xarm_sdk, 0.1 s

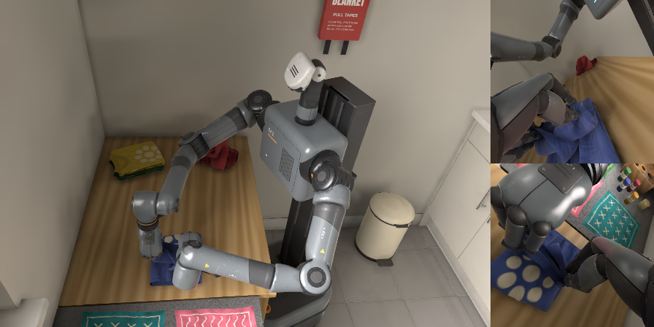R 587 26 88, -17 -43 -89, 31 83 -46, 0, tips 17 33 124, 24 49 124, 6 49 125, -13 48 121. L 476 71 88, -18 -43 -88, 32 83 -47, 0, tips 14 -37 124, 24 -52 125, 6 -52 125, -13 -48 121. Base. Camera 759 823 1156, -39 -65 -65, -89 46 8
right.set_servo_cartesian([586.6, 26.5, 88.3, -152.6, -0.7, 159.1])
right.set_gripper_position(0)
right.move_thumb(16.5, 32.8, 123.6)
right.move_index(23.6, 49.0, 124.5)
right.move_middle(5.6, 48.7, 124.9)
right.move_ring(-12.6, 47.5, 120.7)
left.set_servo_cartesian([476.4, 70.7, 88.5, -152.2, -0.5, 158.7])
left.set_gripper_position(0)
left.move_thumb(14.2, -37.0, 123.6)
left.move_index(23.9, -51.5, 125.2)
left.move_middle(5.6, -52.5, 125.3)
left.move_ring(-12.6, -47.5, 121.3)
base.move(0.0, 0.0, 0.0)

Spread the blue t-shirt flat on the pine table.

right.set_servo_cartesian([590.0, 35.4, 68.1, -152.4, -0.7, 159.1])
right.set_gripper_position(1)
right.move_thumb(21.5, 67.5, 107.9)
right.move_index(21.7, 29.1, 114.8)
right.move_middle(5.6, 38.2, 119.4)
right.move_ring(-13.1, 47.4, 120.7)
left.set_servo_cartesian([479.8, 79.6, 68.3, -152.1, -0.5, 158.8])
left.move_thumb(21.8, -71.8, 106.4)
left.move_index(21.8, -30.7, 114.9)
left.move_middle(5.6, -41.2, 119.1)
left.move_ring(-13.0, -47.2, 121.2)
base.move(-0.1, 0.0, 0.0)
